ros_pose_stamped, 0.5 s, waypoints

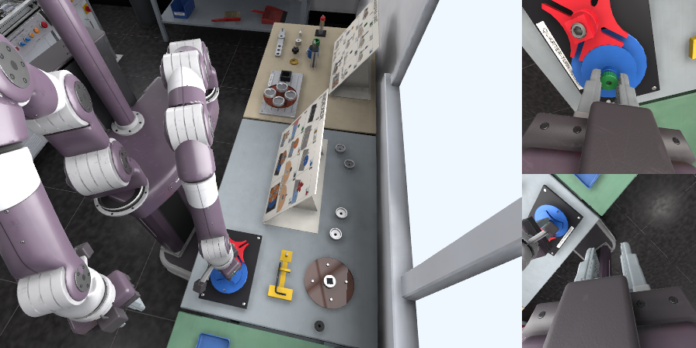R 229 -404 1125, 1 0 -100, -45 -89 0, 33. L 315 -213 867, 0 0 -100, 94 -35 0, 24. Base. Camera 520 -375 1737, -23 50 -84, 93 38 -3
right_pose: {position: {x: 0.2291, y: -0.4039, z: 1.1251}, orientation: {x: 0.973, y: -0.231, z: 0.004, w: 0.000}}
right_gripper: {position: 0.0326}
left_pose: {position: {x: 0.3150, y: -0.2125, z: 0.8670}, orientation: {x: 0.821, y: 0.571, z: 0.000, w: 0.002}}
left_gripper: {position: 0.0239}
base: {forward: 0.0000, left: 0.0000, turn_left: 0.000}

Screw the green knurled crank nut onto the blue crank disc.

right_pose: {position: {x: 0.2292, y: -0.4045, z: 1.1249}, orientation: {x: 0.973, y: -0.231, z: 0.004, w: 0.000}}
left_pose: {position: {x: 0.3143, y: -0.2124, z: 0.8660}, orientation: {x: 0.998, y: 0.057, z: -0.004, w: 0.001}}
left_gripper: {position: 0.0000}
